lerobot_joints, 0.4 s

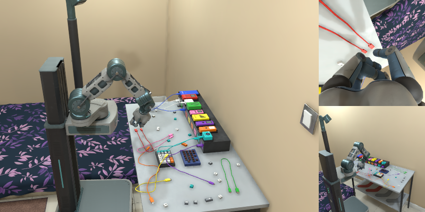R joints 112 -117 42 109 -37 34 -87, 305 54 70, -21 49 -85, -34 78 53, 0, tips 0 21 128, 18 0 157, 0 -19 96, -17 0 157. Torso joints 587. Base. Camera 322 -1707 1115, 6 89 -46, 100 -6 2
{"j1.pos": 111.5, "j2.pos": -117.3, "j3.pos": 41.8, "j4.pos": 108.7, "j5.pos": -37.4, "j6.pos": 33.8, "j7.pos": -87.5, "grip.pos": 0, "thumb_x.pos": 0.0, "thumb_y.pos": 21.1, "thumb_z.pos": 128.4, "index_x.pos": 17.6, "index_y.pos": 0.0, "index_z.pos": 157.1, "middle_x.pos": 0.0, "middle_y.pos": -18.8, "middle_z.pos": 95.7, "ring_x.pos": -17.2, "ring_y.pos": 0.0, "ring_z.pos": 157.0, "t1.pos": 587.3, "forward.pos": 0.0, "left.pos": 0.0, "turn_left.pos": 0.0}

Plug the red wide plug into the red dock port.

{"j1.pos": 106.7, "j2.pos": -118.7, "j3.pos": 43.0, "j4.pos": 110.1, "j5.pos": -36.2, "j6.pos": 29.9, "j7.pos": -86.5, "grip.pos": 0, "thumb_x.pos": 0.0, "thumb_y.pos": 27.4, "thumb_z.pos": 121.6, "index_x.pos": 18.0, "index_y.pos": 0.0, "index_z.pos": 157.2, "middle_x.pos": 0.0, "middle_y.pos": -23.3, "middle_z.pos": 98.0, "ring_x.pos": -17.6, "ring_y.pos": 0.0, "ring_z.pos": 157.2, "t1.pos": 588.3, "forward.pos": 0.1, "left.pos": 0.0, "turn_left.pos": 0.0}
